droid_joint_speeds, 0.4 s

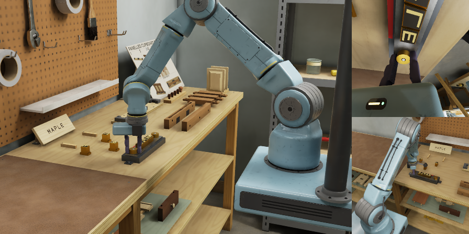R joints 15 46 25 109 -43 37 -92, 548 27 38, 0 1 -100, -90 -43 0, 26. Torso joints 539. Base. Camera -49 1279 551, 33 -90 -28, -94 -35 1

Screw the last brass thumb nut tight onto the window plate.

[-0.38, -0.07, -0.47, -0.01, 0.68, -0.16, 1.72, 0.80, 0.000, 0.000, 0.000, 0.000]
